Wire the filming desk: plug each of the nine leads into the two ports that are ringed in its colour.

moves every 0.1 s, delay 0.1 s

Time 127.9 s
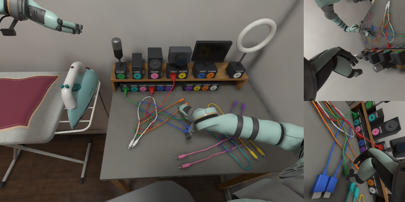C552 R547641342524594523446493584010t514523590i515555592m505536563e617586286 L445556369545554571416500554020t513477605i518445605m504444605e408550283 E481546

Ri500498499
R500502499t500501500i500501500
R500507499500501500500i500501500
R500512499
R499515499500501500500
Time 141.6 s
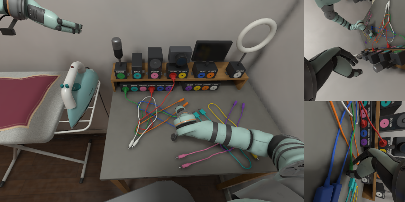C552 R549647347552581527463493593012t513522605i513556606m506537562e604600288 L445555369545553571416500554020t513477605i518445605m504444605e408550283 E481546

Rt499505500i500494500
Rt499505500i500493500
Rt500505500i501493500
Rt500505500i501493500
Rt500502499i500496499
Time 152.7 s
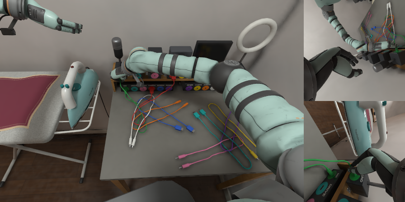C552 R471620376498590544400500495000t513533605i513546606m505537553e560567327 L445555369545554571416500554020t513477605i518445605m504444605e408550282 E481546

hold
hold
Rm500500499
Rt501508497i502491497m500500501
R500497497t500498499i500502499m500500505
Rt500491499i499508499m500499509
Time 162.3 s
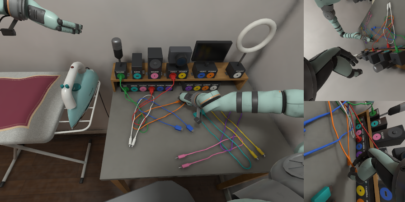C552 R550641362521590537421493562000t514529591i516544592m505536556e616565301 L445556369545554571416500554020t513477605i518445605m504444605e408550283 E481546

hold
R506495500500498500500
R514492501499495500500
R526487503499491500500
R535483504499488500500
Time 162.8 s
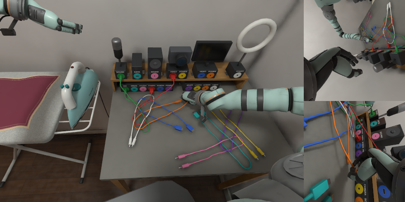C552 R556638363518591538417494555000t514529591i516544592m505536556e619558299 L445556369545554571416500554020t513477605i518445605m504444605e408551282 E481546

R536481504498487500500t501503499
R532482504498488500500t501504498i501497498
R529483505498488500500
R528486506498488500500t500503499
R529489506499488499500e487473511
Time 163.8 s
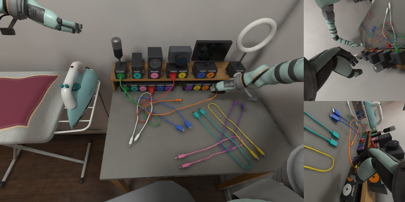C552 R589636372498594534400498499000t515529591i516544592m505537556e611539308 L445555369545554571416500554020t513477605i518445605m504444605e408550283 E481546

R495526509498489498500t500505498i501495497
R485520507499495499500m500500499
R484513507500498499500t500504498i501496498
R488508508
R493504507m500500501
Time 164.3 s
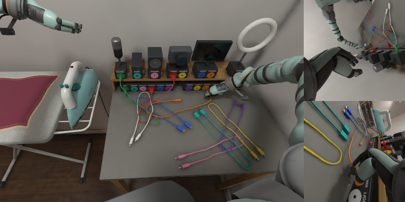C552 R584645376497595532400500490000t515529591i516544592m505537555e602551316 L445555368545553571416500554020t513477605i518445605m504444605e408550282 E481546

R497501505t500503499
hold
hold
hold
hold
R500498501501499500500
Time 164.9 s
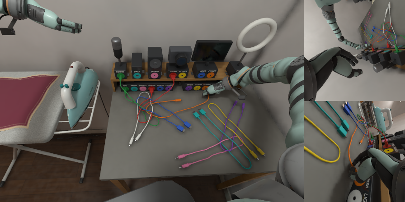C552 R583646378497595533400500491000t515529591i516544592m505537556e601552317 L445555369545554571416500554020t513477605i518445605m504444605e408550282 E481546

R500498503501498500500
R500498504
R499498505501499500500
R499499504501499500500
R499499503
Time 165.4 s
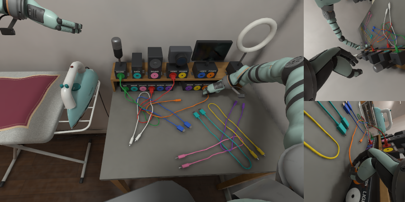C552 R583646381496594534401500488000t515529591i516544592m505537556e599555318 L445555369545554571416500554020t513477605i518445605m504444605e408550282 E481546

R499499503
R500499502t500504498m500499501
Rt500505498
Ri500495497m500500499
R499498501t500506498
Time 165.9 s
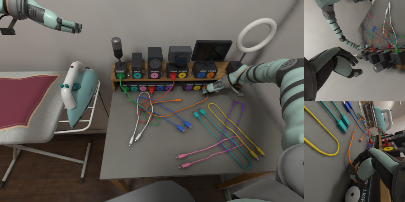C552 R583646382496594534401500488000t515529591i516544592m505537557e598557319 L445555369545553571416500554020t513477605i518445605m504444605e408550283 E481546

Rt500506497i501494496m500500498
Rm500500498
hold
R499498501m500501498
R499498503
R499498506
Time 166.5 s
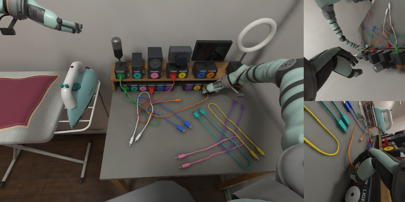C552 R583647382496594534401500488000t516530590i516544592m505538553e597558319 L445555369545553571416500554020t513477605i518445605m504444605e408550283 E481546

R499498508
R499497509
R499496509
hold
R499499505
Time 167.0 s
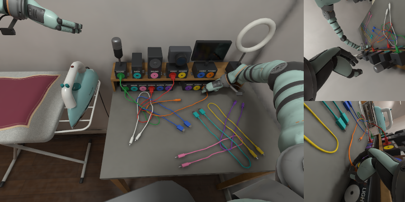C552 R583647385495594533401500488000t516530590i516544591m505538553e595561321 L445555369545553571416500554020t513477605i518445605m504444605e408550284 E481546

hold
hold
R499498503
R499498500
R499498498
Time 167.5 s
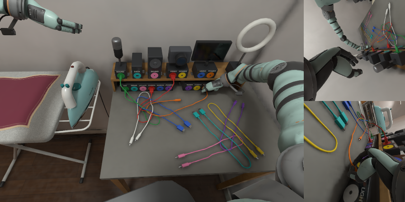C552 R583646385496594534401500488000t516530590i516544591m505538553e595560320 L445555369545553571416500554020t513477605i518445605m504444605e408550283 E481546

R499498496
R499498496
hold
hold
Rt500504499i500495498
Rt500503499i500496499m500500501
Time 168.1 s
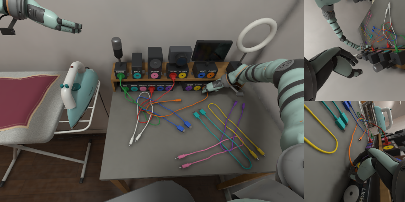C552 R583646383496594534401500488000t515530590i516544592m505538553e597558319 L445555369545554571416500554020t513477605i518445605m504444605e408550282 E481546

Rt500501499i500500499m500499502
Rt500497500i499506500m500499503
Rt500495501i499510500m500499508
Rt500494501i499510500
Rt500496500i499506500
Rm500500503
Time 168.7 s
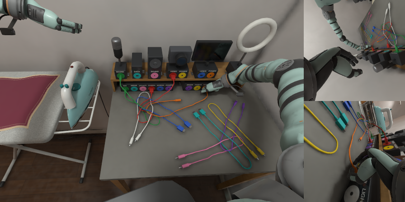C552 R583647383496594534401500488009t515524591i515555592m505536561e597558319 L445555369545554571416500554020t513477605i518445605m504444605e408550282 E481546

hold
R500496498
R500492498
R499487496
R498480492500501500500
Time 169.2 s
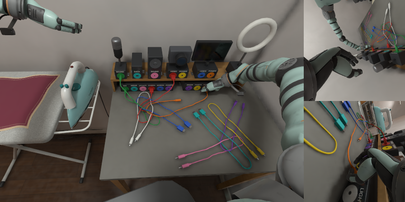C552 R583644382496594534401500488010t515523590i514555592m506536563e598555318 L445555369545554571416500554020t513477605i518445605m504444605e408550282 E481546

R496473490500504500500
R490470489501510500500
R483469489502517501500
R477469491503522501500
R473471492503526501500
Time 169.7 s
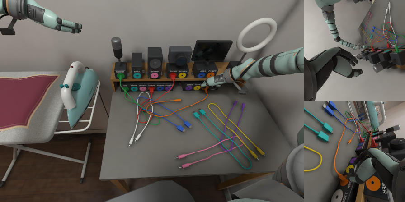C552 R575628378506593537402499518010t515523590i514555592m506536563e608536311 L445555369545553571416500554020t513477605i518445605m504444605e408550282 E481546

R471472493504528501500
R471472494504528500500
R472474494504527500500
R472477494504527499500
R473484494503528498500
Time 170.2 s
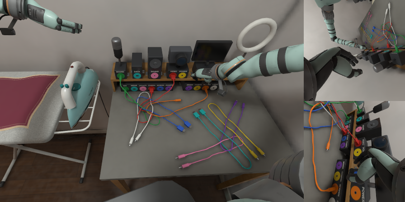C552 R560615375525590535425496565010t515523590i514555592m506536563e610528307 L445555369545554571416500554020t513477605i518445605m504444605e408550283 E481546

R472490494503528498500
R472495495504528497500
R472498495504528497500
R472502495503528497500e451506532
R474507496503527497500
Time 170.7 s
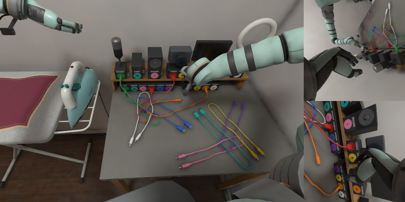C552 R547614372543588522463494593010t515523590i514555592m506536563e593531320 L445555369545554571416500554020t513477605i518445605m504444605e408550282 E481546

R478517497502522497500
R484527497502517497500
R492534497501510498500
R497537499
R500536499
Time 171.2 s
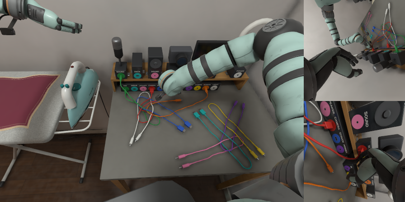C551 R540627372550586514489490599010t515523590i514556592m506536563e576542330 L445555369545553571416500554020t513477605i518445605m504444605e408551284 E481546

R500545500e483529504
R499504506499500500500t500499500i501497499 B500500500
hold
hold
Ri499506501
